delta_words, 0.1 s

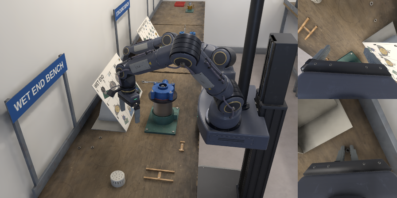R -199 872 1626, -23 91 -35, -84 0 55, 16. L -108 706 1032, 0 100 0, -59 0 81, 110. Base. Camera 888, -2 52 85, 100 3 0

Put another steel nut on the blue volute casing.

R right 0 tipaway 0 close 8 B500500500
